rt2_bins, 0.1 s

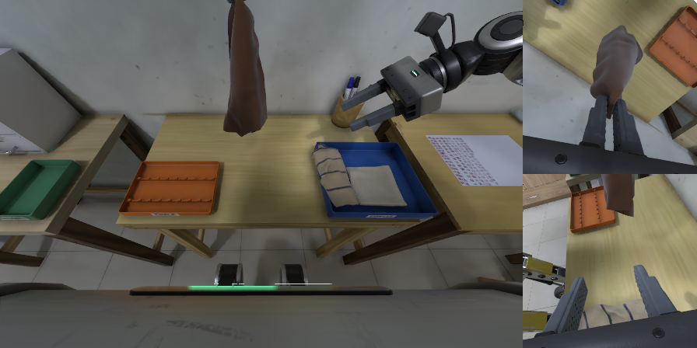R 418 -190 213, 0 81 -59, 100 0 0, 55. L 485 38 384, 15 0 -99, -40 92 -6, 9. Base. Head 0 56. Camera 111 0 446, 56 0 -83, 0 -100 0

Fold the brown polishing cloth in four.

0 128 131 126 131 128 128 127 128 127 129 131 127 121 244 128 128 128 128 128
